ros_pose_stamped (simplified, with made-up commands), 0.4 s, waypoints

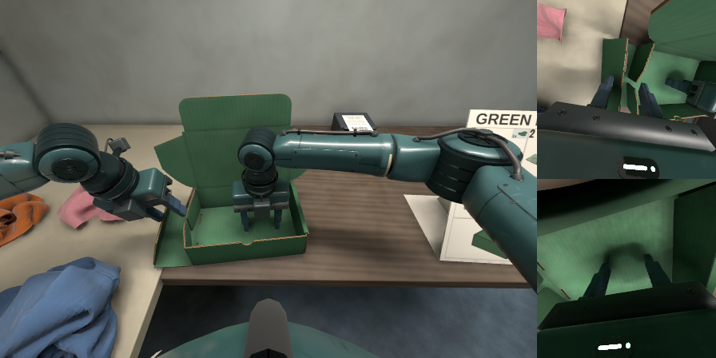R 433 16 15, 0 0 -100, 9 -100 0, 60. L 412 204 80, 29 -26 -92, 2 -96 28, 45. Base. Head 0 42. Camera 111 -1 444, 75 0 -67, 0 -100 0
right_pose: {position: {x: 0.4333, y: 0.0156, z: 0.0148}, orientation: {x: 0.999, y: 0.047, z: 0.000, w: 0.000}}
right_gripper: {position: 0.0596}
left_pose: {position: {x: 0.4120, y: 0.2044, z: 0.0803}, orientation: {x: 0.980, y: 0.031, z: 0.141, w: 0.136}}
left_gripper: {position: 0.0451}
base: {forward: 0.0000, left: 0.0000, turn_left: 0.000}
head: {pan: 0.000, tilt: 0.733}

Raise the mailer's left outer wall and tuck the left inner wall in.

right_pose: {position: {x: 0.4352, y: 0.0172, z: 0.0028}, orientation: {x: 0.999, y: 0.047, z: -0.001, w: -0.001}}
left_pose: {position: {x: 0.4160, y: 0.1804, z: 0.0583}, orientation: {x: 0.977, y: 0.029, z: 0.139, w: 0.162}}
left_gripper: {position: 0.0449}
base: {forward: -0.0001, left: 0.0001, turn_left: 0.001}
head: {pan: 0.002, tilt: 0.731}
